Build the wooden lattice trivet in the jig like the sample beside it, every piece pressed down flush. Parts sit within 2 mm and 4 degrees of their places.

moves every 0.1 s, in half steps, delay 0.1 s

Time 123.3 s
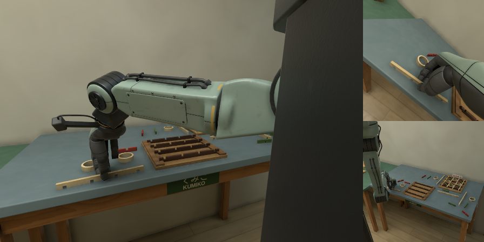C513 R446563368500600500451500587005t520543649i531568650m508567650r487549580e542503306

Rt500506498i500499499m500498499r500500498
Rt500507498r500500496
Rm500497499
Rr500500496
R500492500r500500497
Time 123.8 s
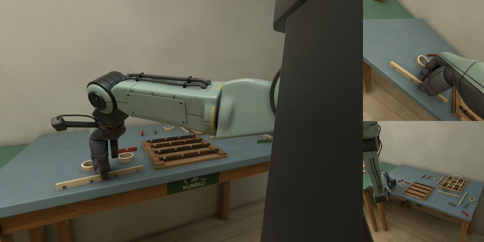C513 R446563368500600500451500587005t520544648i531568650m508567650r487549576e542503306

R500482500i499498499r500500497
R503470503500498500500
R509458508500494500500r500501498
R520452522500482500500
R534456536500470500500
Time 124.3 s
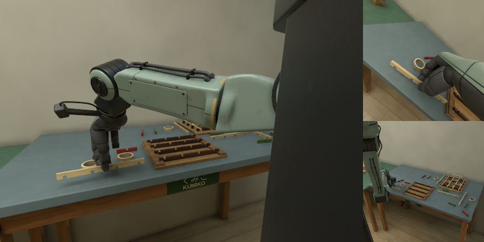C513 R447556370500600500448500585005t520544648i530568649m508567650r487549572e543503306

R544468545500464500500
R546482548500460500500
R545492546500460500500
R545496546500462500500
R546498548502462499500
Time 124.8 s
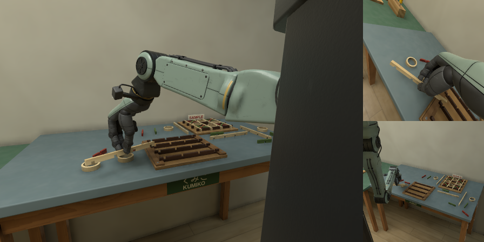C513 R459550382500600500421500562005t520544648i530568649m508567650r487550571e546503306

R546500548502460499500
R549500551500458500500
R551498554500454500500
R554500557500452500500
R560502562500448500500
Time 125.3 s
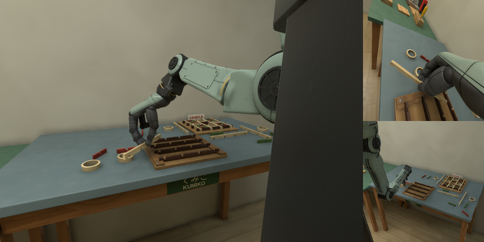C513 R472549396499600500403499525005t520544648i530568649m508567650r487550571e543502316

R565500568502444499500
R566502570502442499500
R565506568500444500500
R554512557499452498500t501504499m499496498
R537518540499466498500
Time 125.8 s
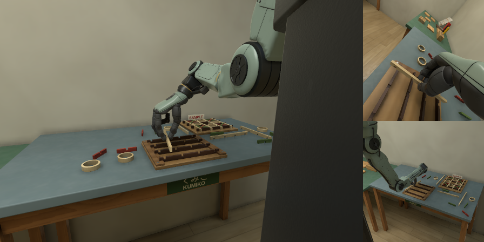C513 R489550415497600500404497474005t520544648i530568649m508567650r487550571e539495342

R521520519500482497500
R508518507502494499500
R501512502502498499500
R500504500
hold
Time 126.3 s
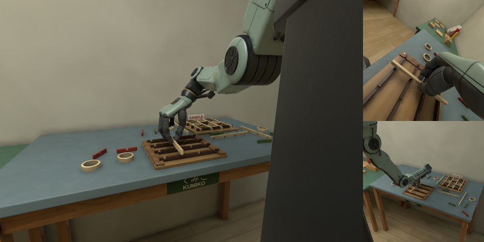C513 R493555419498600500408498462004t520543648i530568649m508566649r487550571e539490352

hold
hold
R500500500500492500500
R500500500498484501500
R498504501
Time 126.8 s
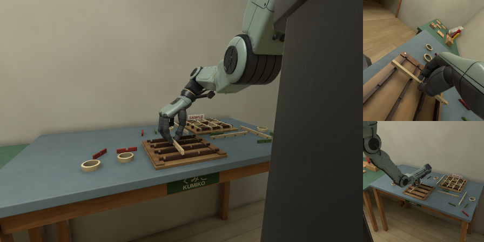C513 R493555419498600500409498458004t520543648i530568649m508566649r487550571e539490353

R499510498500496500500
R499512498
R500512500t499505499i500498500
R501512502
R501510502
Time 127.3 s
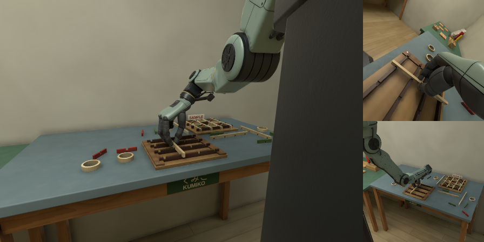C513 R493558419498600499411498455005t520543649i531568650m508566649r487550571e538488355

R500510500
R500510500
R500508500
R500506500
hold
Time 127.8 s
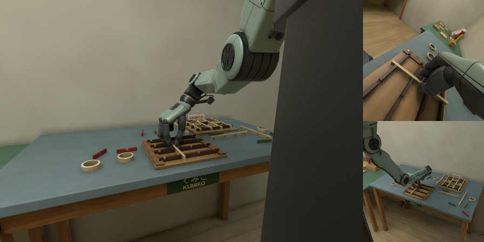C513 R493560419498600499411498455005t520543649i531568650m508566649r487550571e538488356

hold
R502502499t500503499m500498499
R500504500t500501500i500499500m500499500
R500502500t500499500i500501500m500501500
hold
R502498499t500499500i500501500m500501500
Rt500499500i500502500m500501500
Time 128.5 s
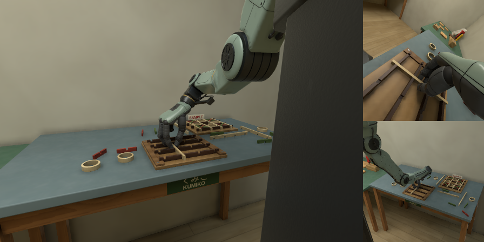C513 R493561419498600499411498455007t520542649i531569650m508567649r487550571e538488356

R500498500t500497500i500503500m500503500
Rt500495500i500505500m500506500r500499502
Rt500497500m500506500r500499505
Rr500499506
R500498500t500501500i500499500m500501500r500500505
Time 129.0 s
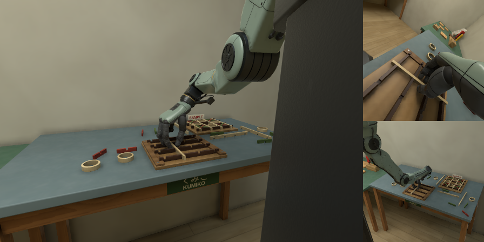C513 R493560419498600499411498455017t519538649i531574650m508573649r487549575e538488355

R500490500i500499500r500500503
R500480500r500500502
R500468500
R501460502
R509460505500506500500
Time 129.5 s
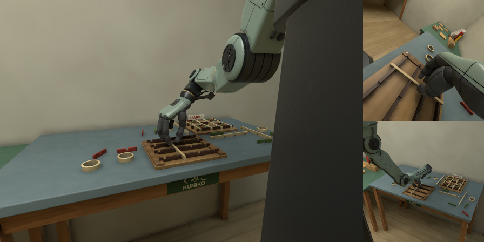C513 R493555419498600500411498455016t519539649i531573650m508574649r487548579e538488355

R521466514499514498500
R543480527499528498500
R561490541500540500500
R574498551500550500500
R583500559500556500500
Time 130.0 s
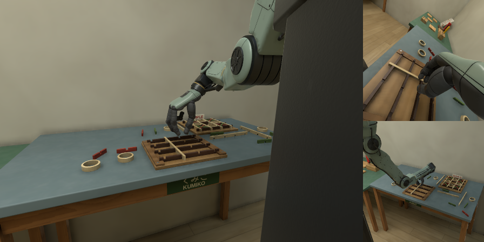C513 R504549426498600500402498478016t519539649i531573650m508574649r487548579e543490353

R589500559500558500500
R589500559502558499500
R586500559500558497500
R586500559500560497500
R587500561502560499500
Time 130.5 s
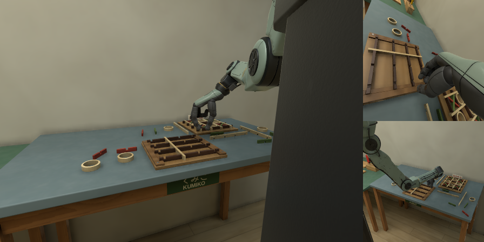C513 R527549443498600499406499533016t519539649i531573650m508574649r487548579e552490353

R587500561503558497500
R587500561502558496500
R584502560500558497500
R582512557502556499500
R574524551502550499500
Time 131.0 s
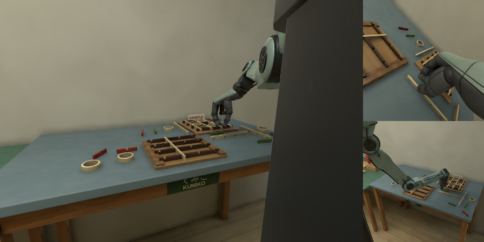C513 R551549460499600499437500578016t519539649i531573650m508574649r487548579e559489355

R555532540500538497500
R536536525500524497500
R518532513502512496500
R504524505
R498512501502500499500
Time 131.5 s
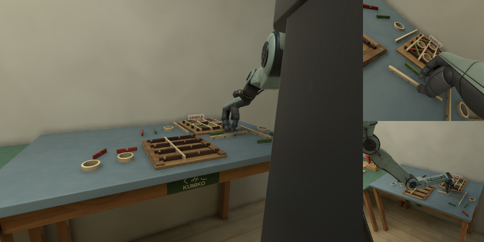C513 R562558468500600499460501591016t519539649i531573650m508574649r487548579e562485360

hold
hold
hold
R499506498
R499512498
R500516500
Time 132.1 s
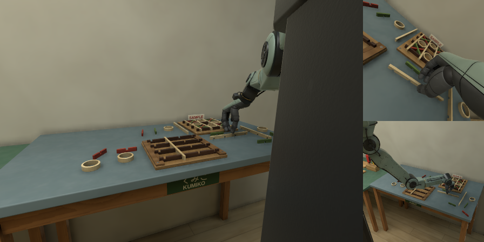C513 R562559468500600500460500591016t519539649i531573650m508574649r487548579e562485360

R501516502
R500516500
R500512500
R500506500
hold
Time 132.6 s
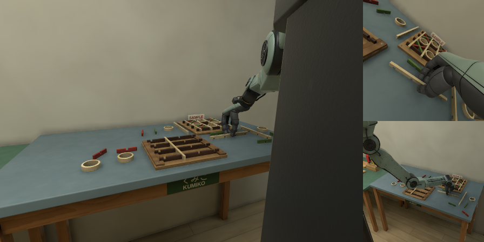C513 R562563468500600500459500591016t519539649i531573650m508574649r487548579e562484361

hold
Rt500503500i500498500
Rt500506500i500494500m501496501
hold
Rt500506500i500494500m500495500
Rt500501500i500498500m500494500
Rm500494499
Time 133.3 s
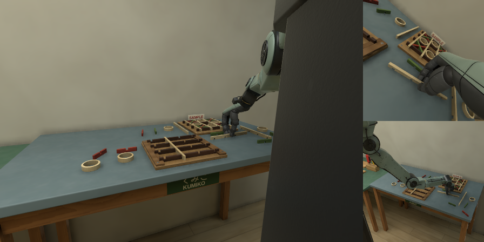C513 R562563468500600500459500591006t519544649i531568651m508570650r487548579e562484361

Rt500505499i499496499m500498499
Rt501509497r500500497
Ri499496499r500500496
Ri499495499m499497499
Ri499495498m499496498r500500497
